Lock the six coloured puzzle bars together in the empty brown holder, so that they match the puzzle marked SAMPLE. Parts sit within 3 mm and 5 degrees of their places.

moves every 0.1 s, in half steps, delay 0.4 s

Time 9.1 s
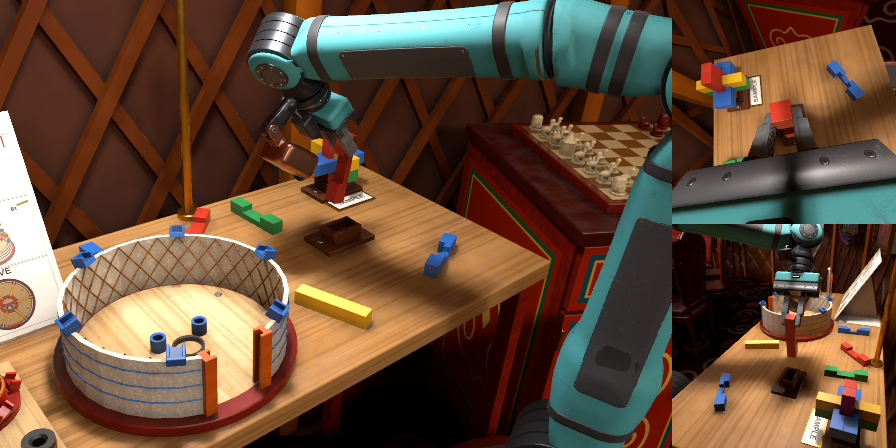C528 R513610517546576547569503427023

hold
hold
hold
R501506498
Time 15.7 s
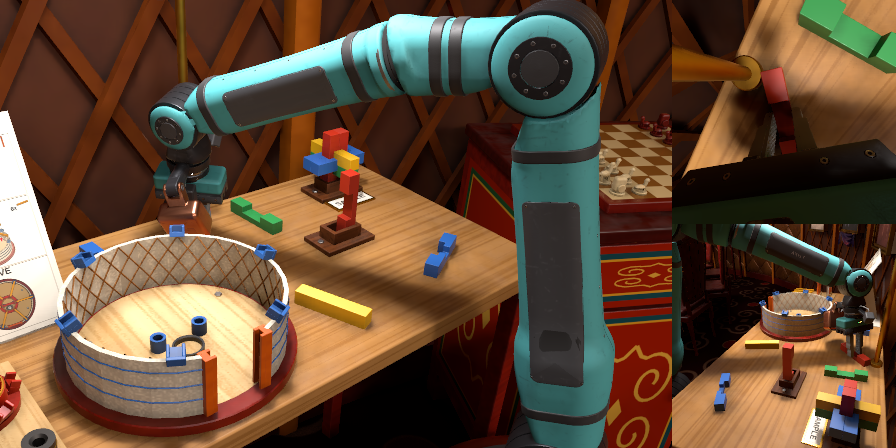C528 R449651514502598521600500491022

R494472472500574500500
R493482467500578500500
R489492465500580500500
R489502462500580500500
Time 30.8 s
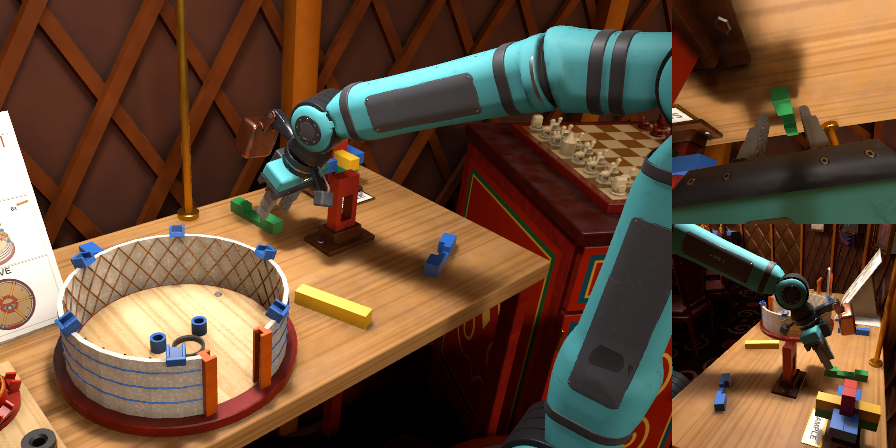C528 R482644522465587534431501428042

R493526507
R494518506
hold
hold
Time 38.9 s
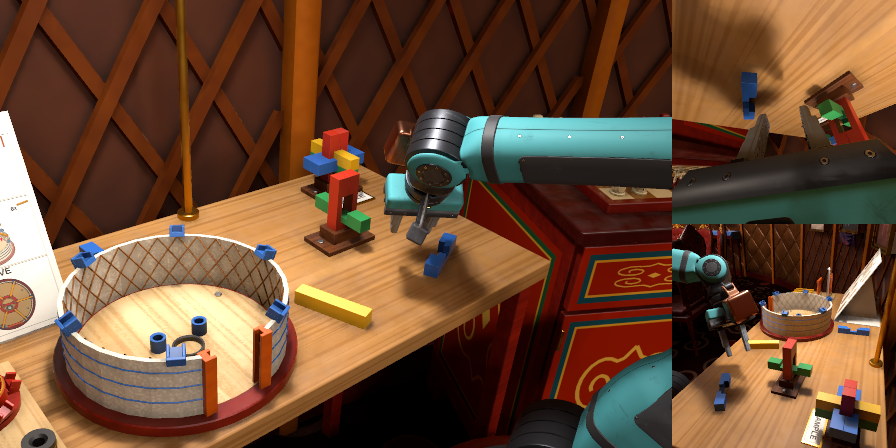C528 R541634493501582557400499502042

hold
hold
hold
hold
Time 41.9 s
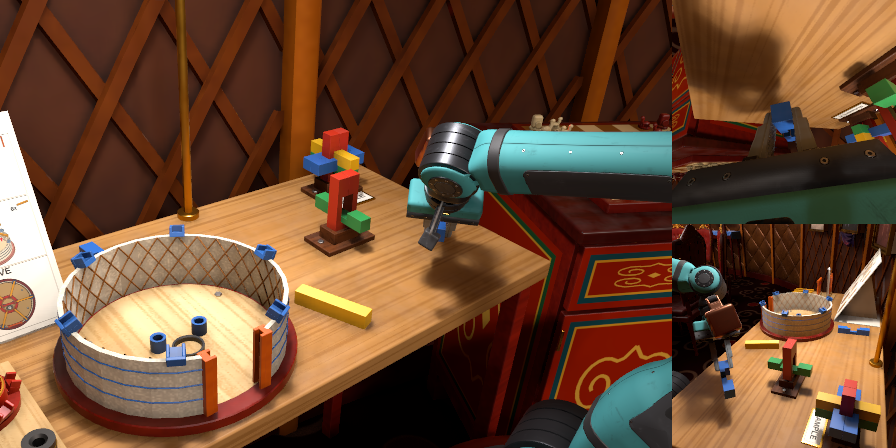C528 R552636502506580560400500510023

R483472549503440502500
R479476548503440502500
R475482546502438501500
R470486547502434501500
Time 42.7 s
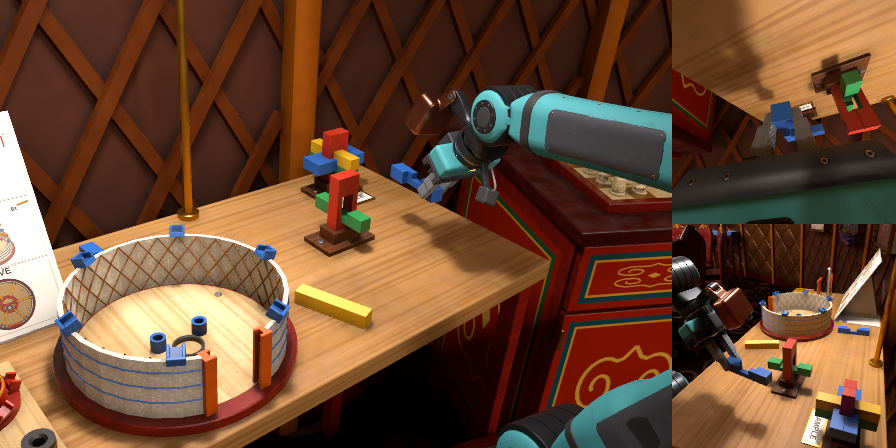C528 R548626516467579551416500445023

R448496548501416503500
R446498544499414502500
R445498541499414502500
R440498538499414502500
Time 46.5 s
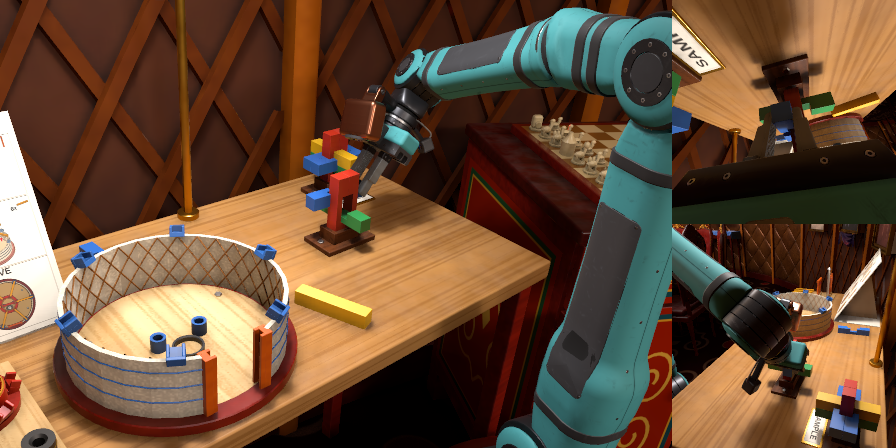C528 R517633526453579460564500423023

R501514498
R501512498
hold
hold
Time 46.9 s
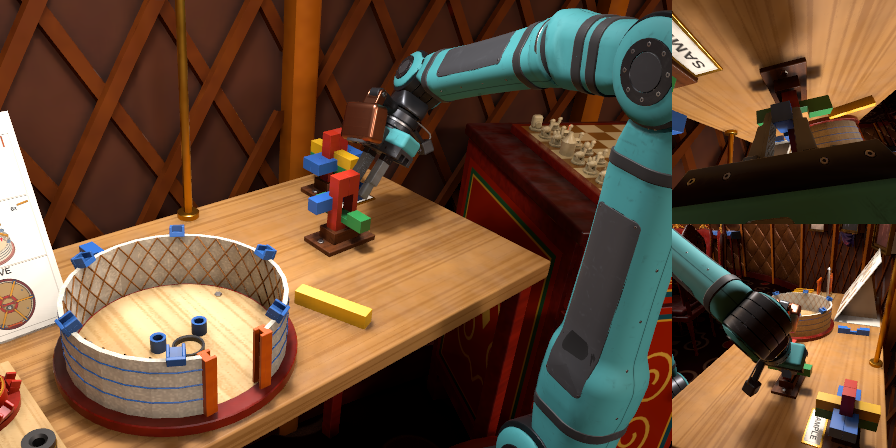C528 R518634525453579459565500424023

hold
hold
R499498497500500500516
hold
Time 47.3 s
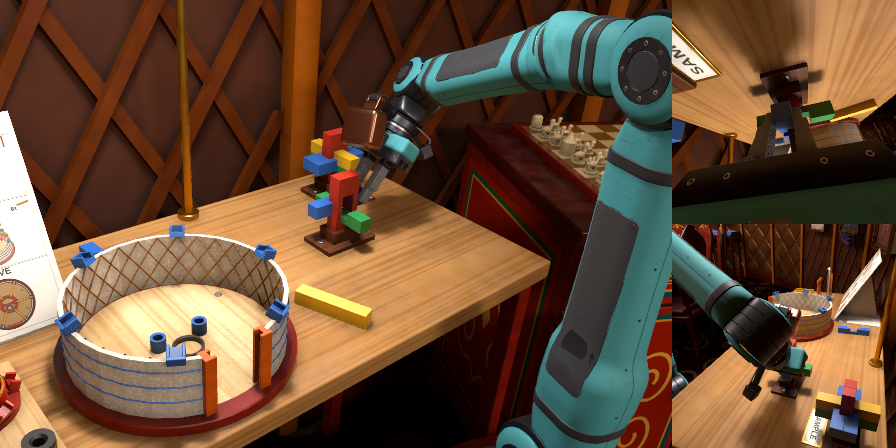C528 R518637525453579459565500424023

hold
hold
R507488504
R516470512
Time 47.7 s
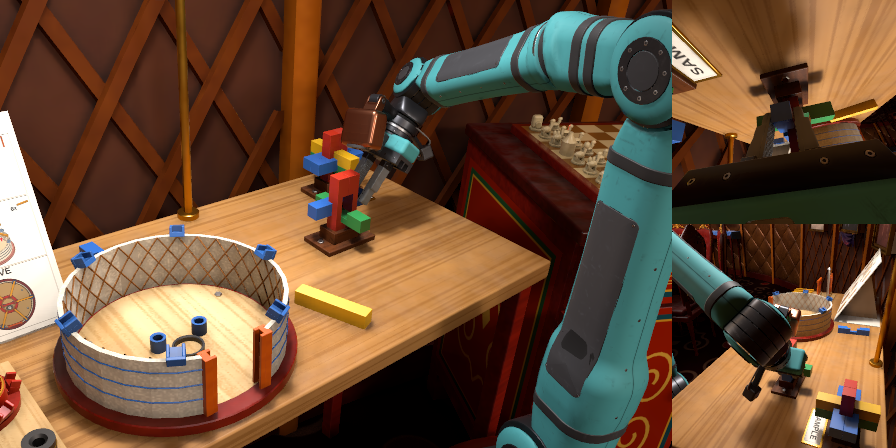C528 R518637525453578459565500424037

R528442520
R535412523
R524388503500500500521
R498372470
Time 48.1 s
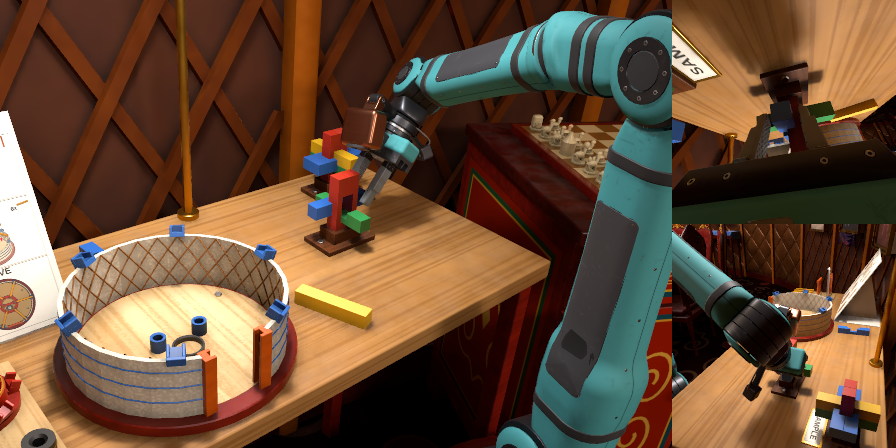C528 R518636525453578459565500424039

R464372434
R434382406
R410400392
R389418391503498499500
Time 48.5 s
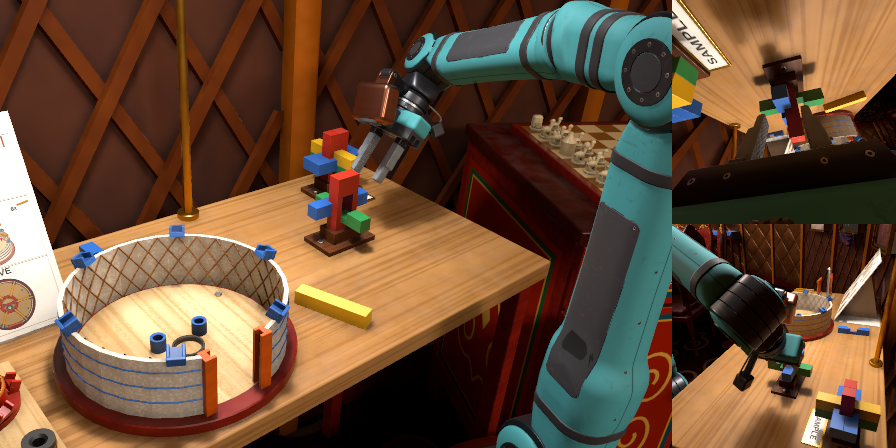C528 R522624528453578459565500424055

R374438396
R361452402505496496500
R353466411505496496500
R346476418506496494500
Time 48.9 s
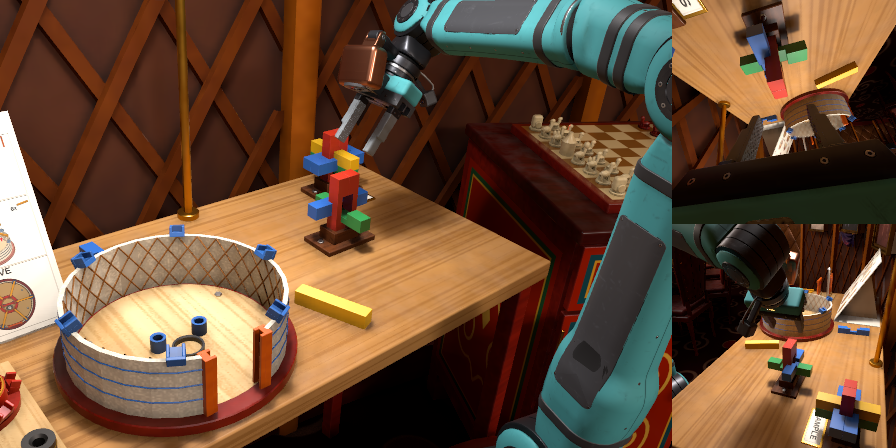C528 R513607516454579460565499424060

R342486425507496493500
R338494430508496491500
R334504436510496492500
R332512440510496492500
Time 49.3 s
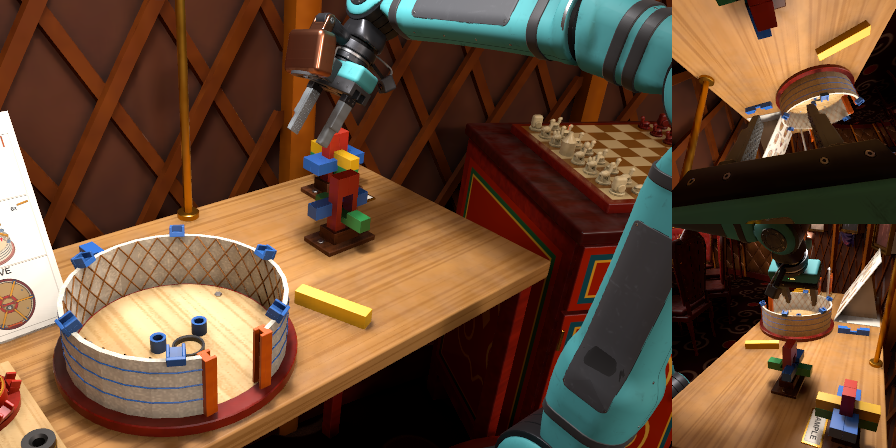C528 R493600502457581461567500426060

R333528450510496492500
R334542458511494490500
R340564471511494490500
R349584484510494492500
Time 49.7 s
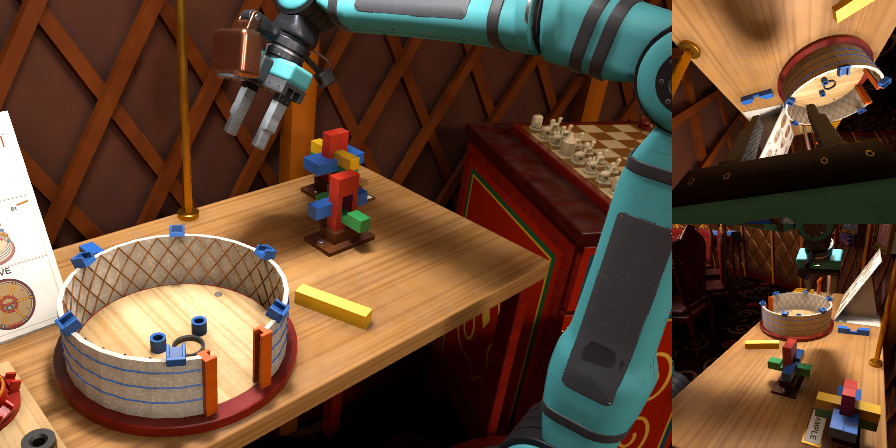C528 R469599492462585464568499427060

R363606502510496492500
R381626519510496492500
R396636529510496492500
R411642531509496494500
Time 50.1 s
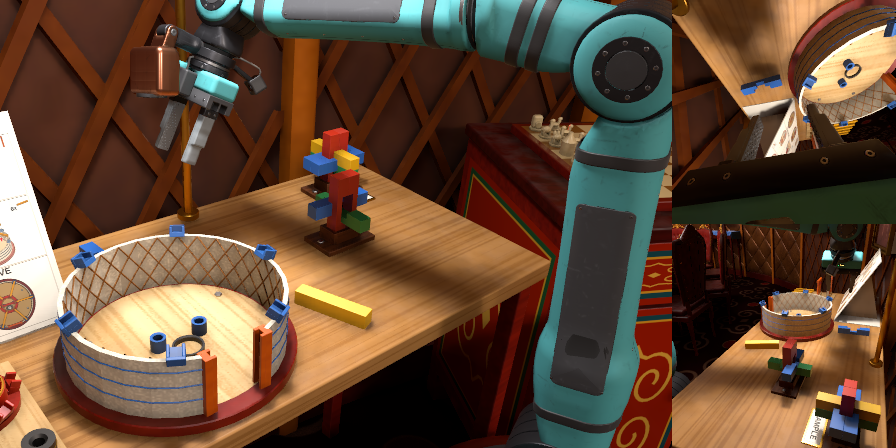C528 R444605486468589468570500429060

R424634525508496495500
R440624516
R457596508504498498500
R475562503
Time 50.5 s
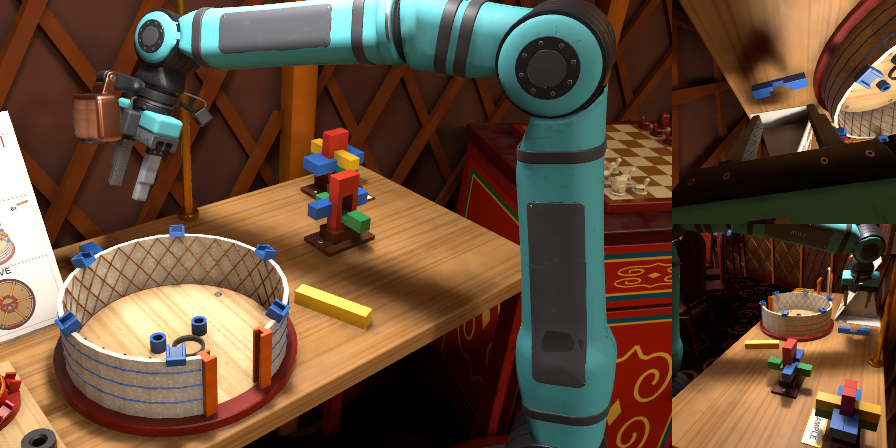C528 R426624488473592471572500431060

hold
hold
hold
hold
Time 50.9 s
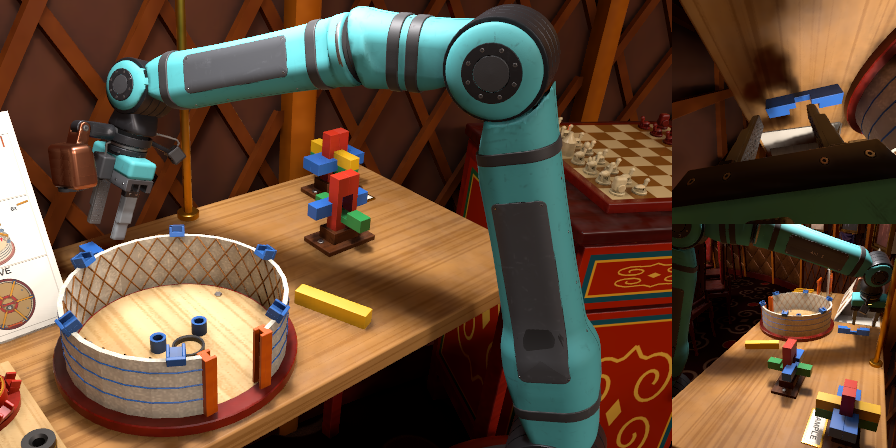C528 R416642491475593473573500432060

hold
hold
R503496502
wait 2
R501508498
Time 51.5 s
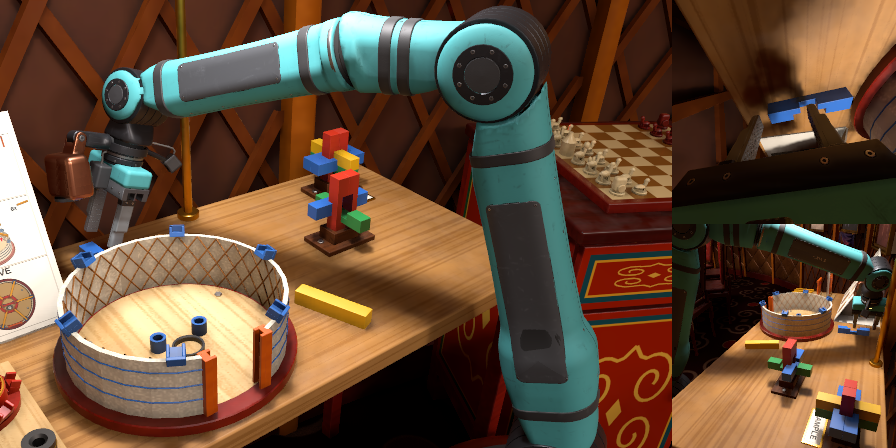C528 R415644491476593474573500432060

R498518496
R497526493
R495526492
R496518495
hold
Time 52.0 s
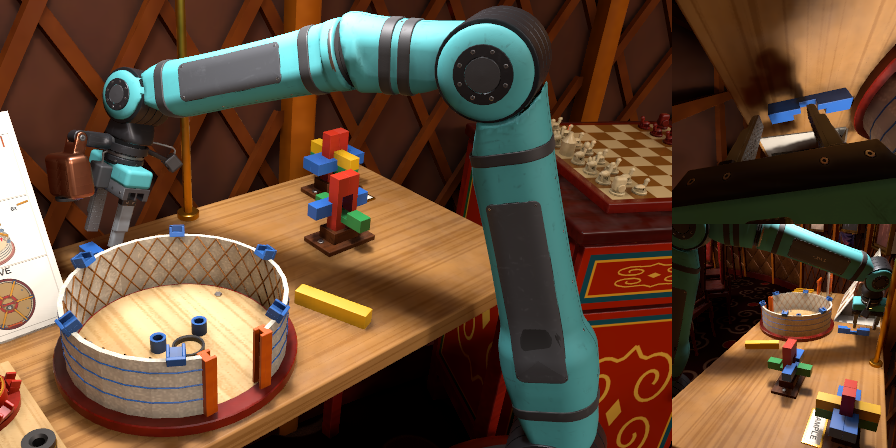C528 R416645491476593474573500432060

hold
R503498499500500500460
R503498499500500500460
R503498499500500500460
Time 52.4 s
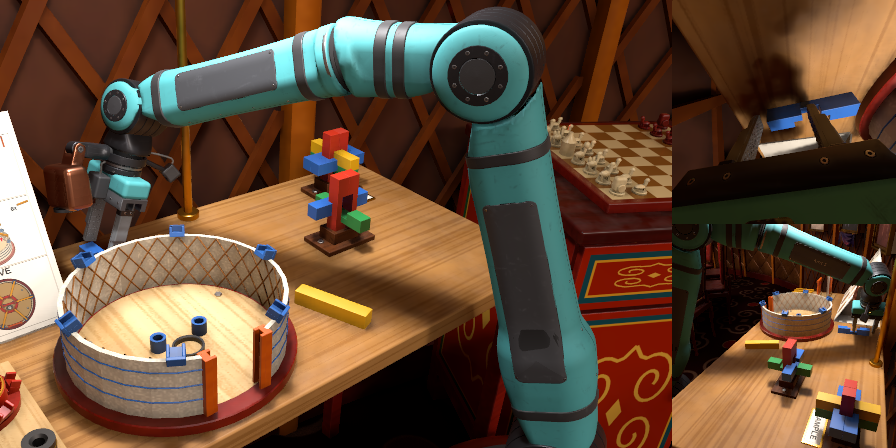C528 R415649490476593474573500432060

R503498499500500500490
R503498499500500500490
R503498499500500500490
hold
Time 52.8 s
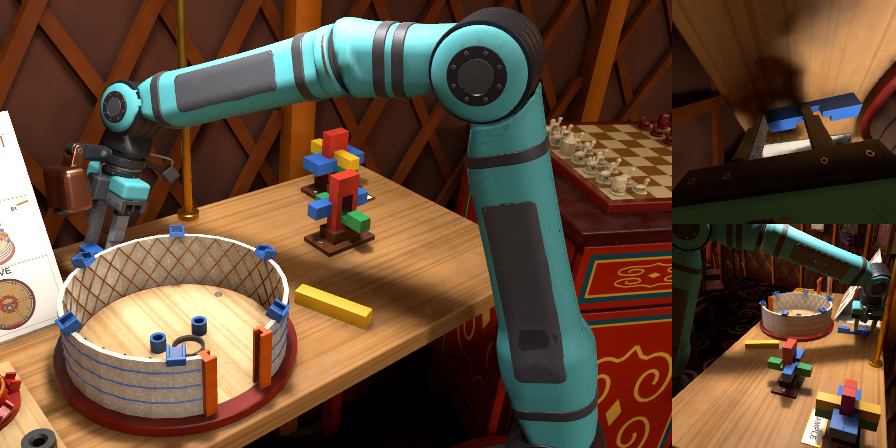C528 R415649490476593474573500432047

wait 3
R502472501500502500500
R504442500500504500500
R506406502500510500500
R513378501500518500500
R528360504500526500500
R546348506500534500500
R575352510500540500500
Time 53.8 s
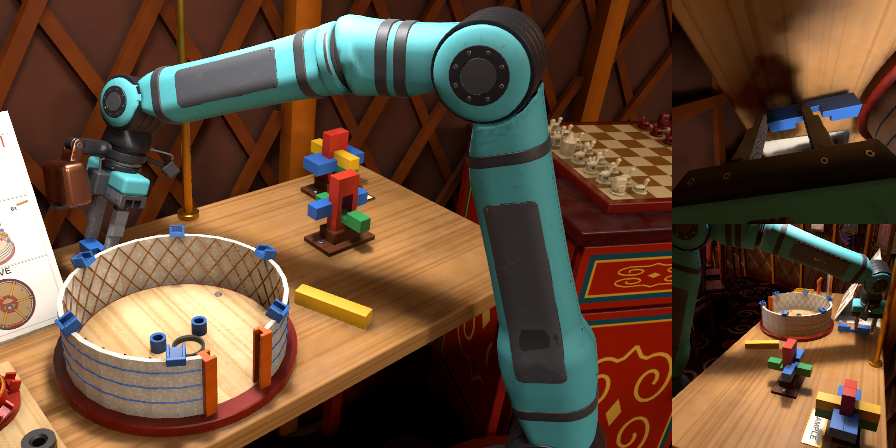C528 R415645490476593474572500431047

R601364513500544500500
R631392515500550500500
R650418518500552500500
R665444518500556500500
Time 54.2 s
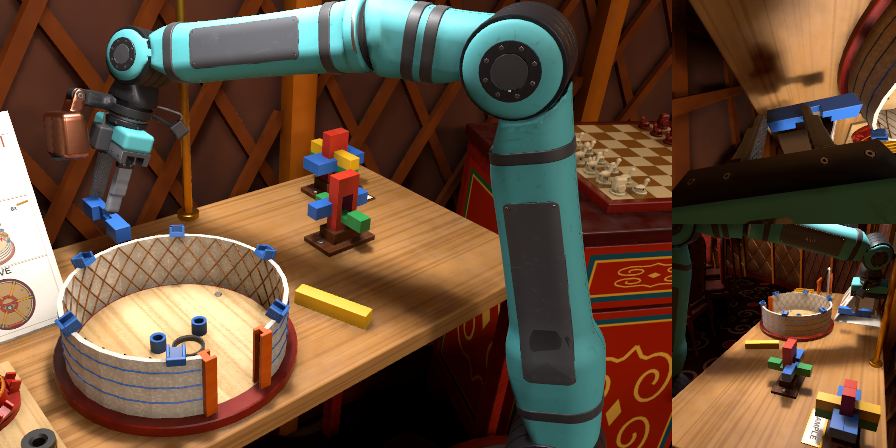C528 R419625491472593478562500422047

R671462519500558500500
R675474520501560498500
R677482521501560498500
R680490520501562498500
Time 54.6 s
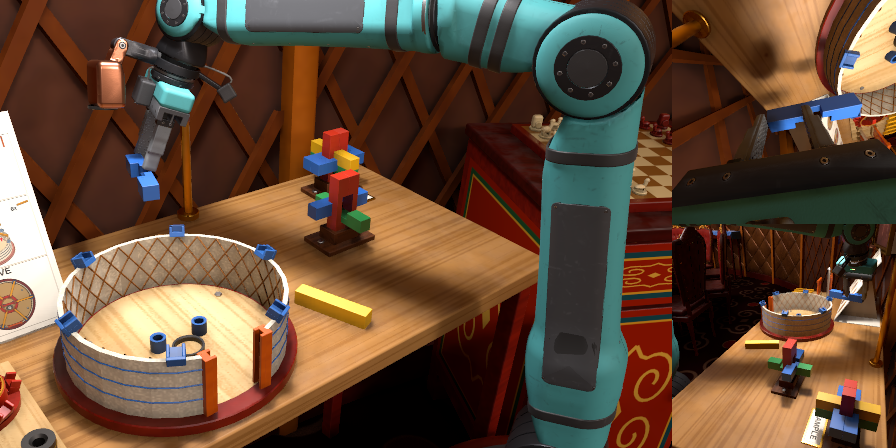C528 R437609493467593485541500409047

R680496520501562498500
R680500520501562498500
R680502520501560498500
R681508521501560498500
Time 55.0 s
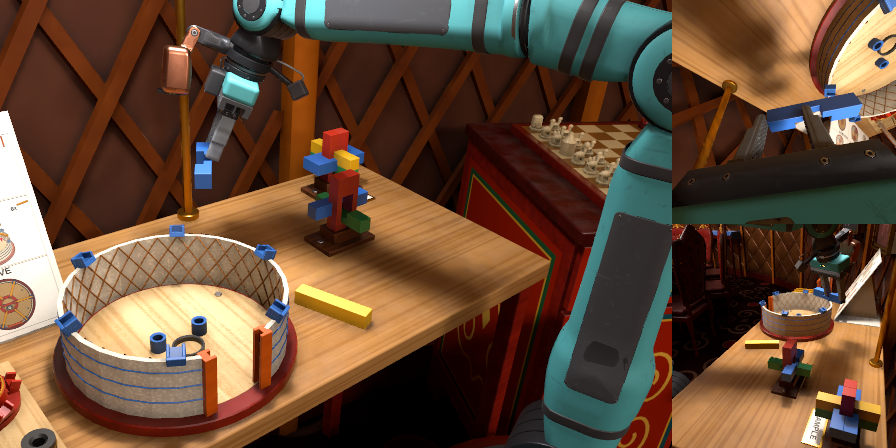C528 R463605496464593495511499401047

R681514518501558498500
R681522518501556498500
R675534520501552498500
R661554527502548497500
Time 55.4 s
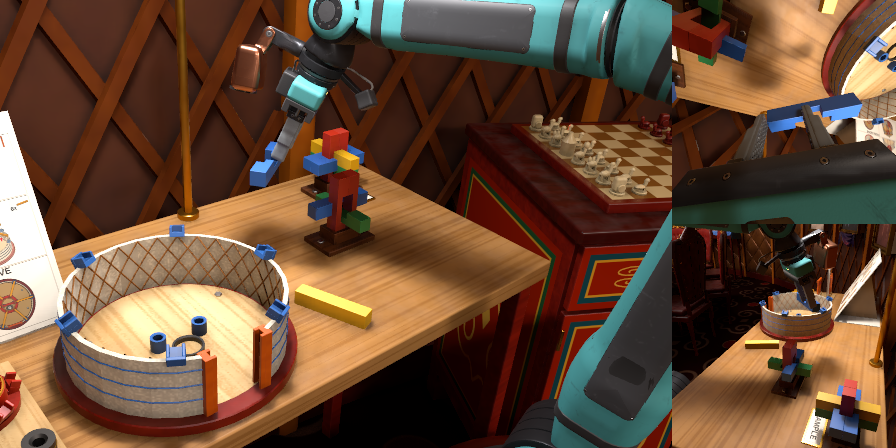C528 R489605499465593506480499402047

R638576536502544497500
R594592550502538497500
R548596562501532498500
R506588565501524498500
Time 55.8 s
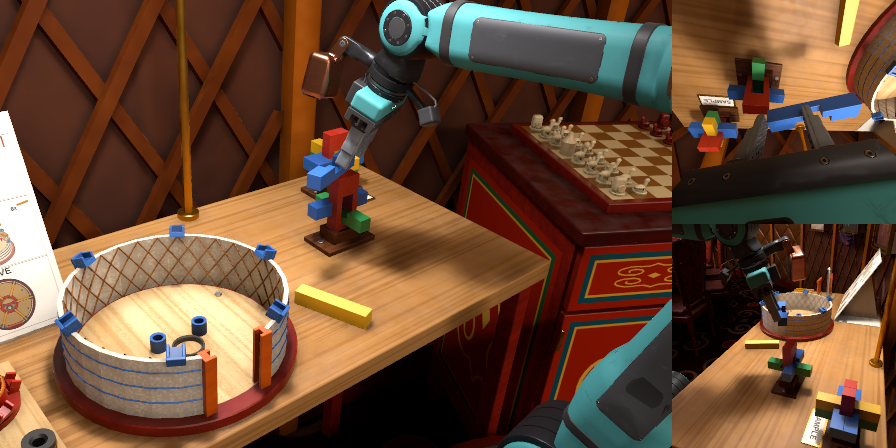C528 R516609502468593516453499412047

R482574562501516498500
R479550544
R485528526500504500500
hold
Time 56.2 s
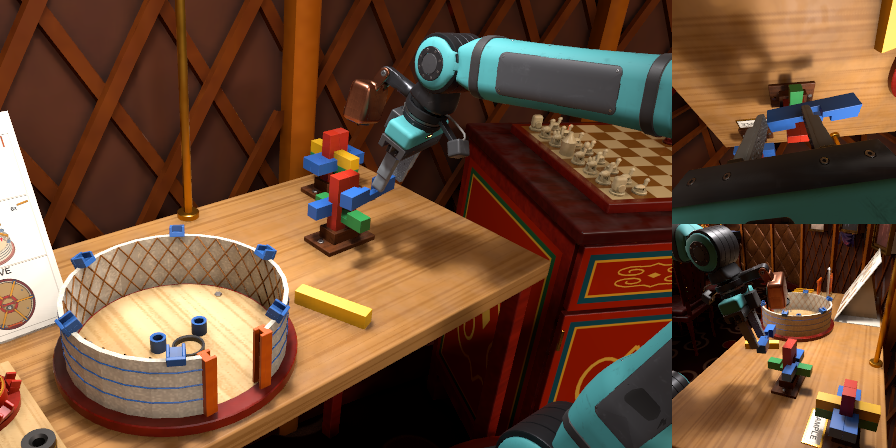C528 R530622509472593522436500423047

hold
hold
R501498498
hold
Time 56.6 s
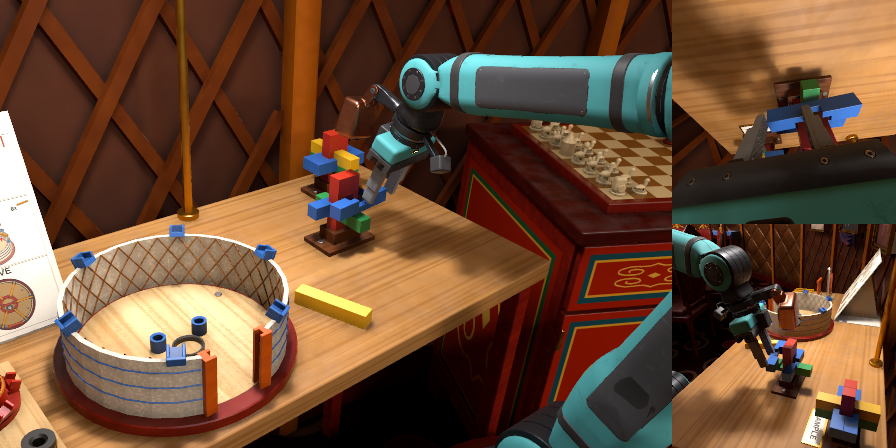C528 R527630516474594524432500426047

hold
hold
R502498497
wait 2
R495500504
R490502508
R486504510
R487502506
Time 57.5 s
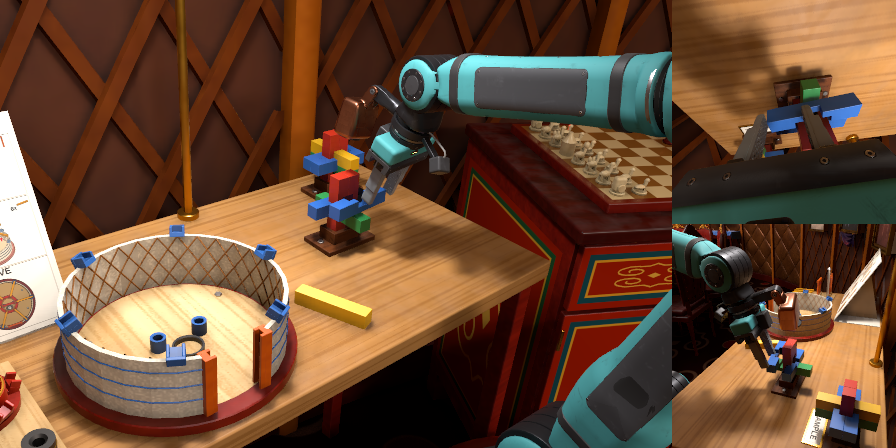C528 R527630516474594524432500427047

R489500502500506500500
R492500502500512500500
R493500503500516500500
R494500506500516500500
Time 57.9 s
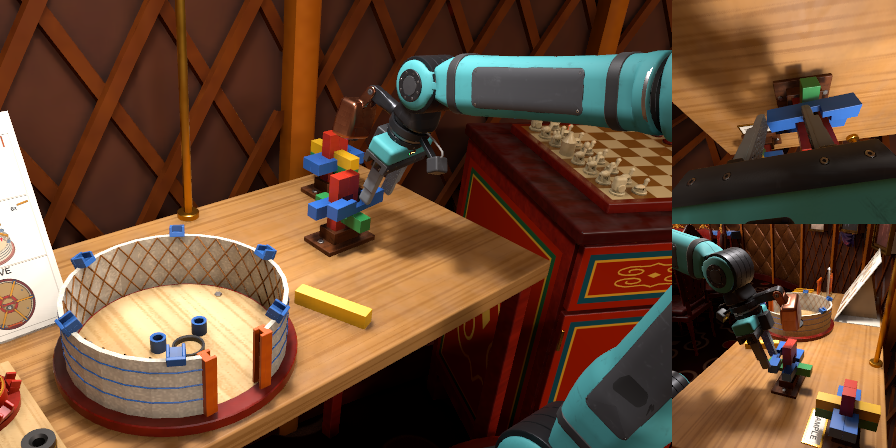C528 R526630517474594524432500427047

R494500506500512500500
R495500504500508500500
R498504503
R500508500
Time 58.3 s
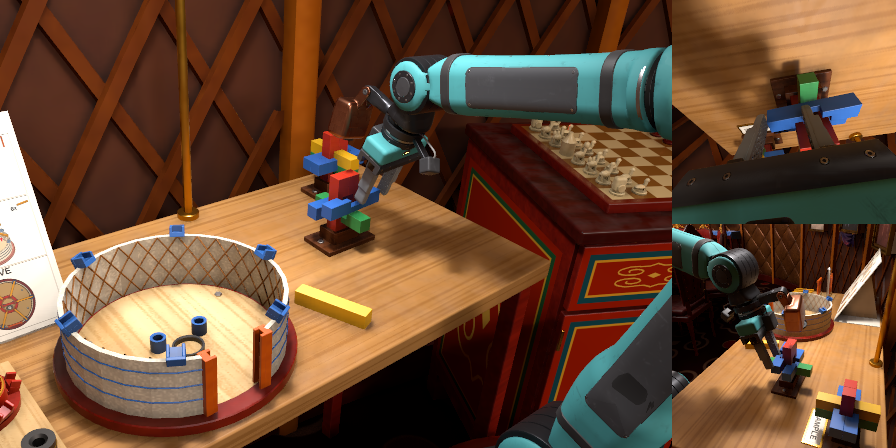C528 R524631517475594525429500430047

R502514501
R501516498
R503514499
R501510498
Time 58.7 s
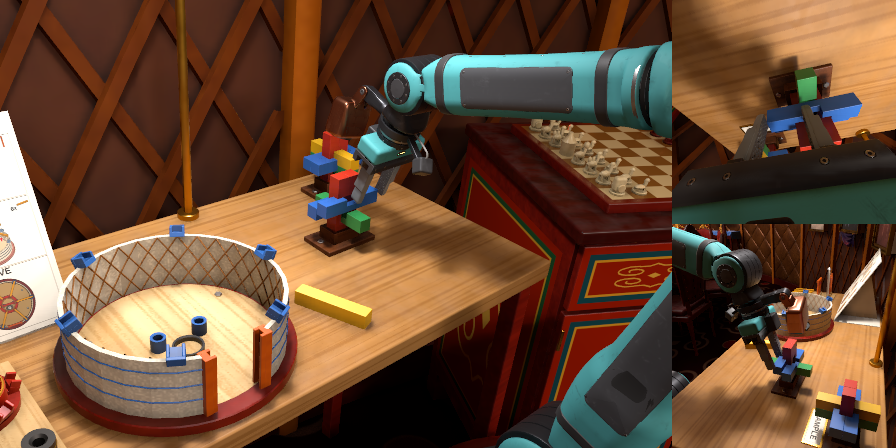C528 R523631518477594526425500434047

R503506499
hold
hold
hold
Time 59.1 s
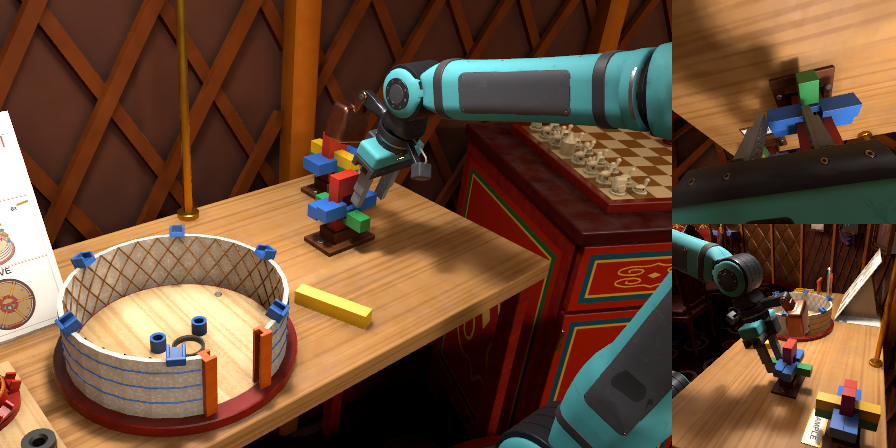C528 R523634518477594526425500434047

R501498498
hold
R501498498502502501513
hold
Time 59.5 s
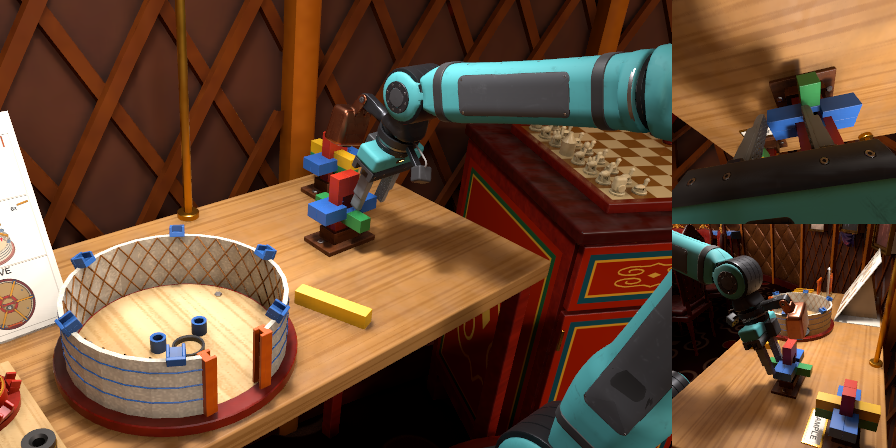C528 R523635518477594526425500434047

hold
R501498498500500500500
R505488496
R508470491
R511458464500498500482
R511460424500492500500
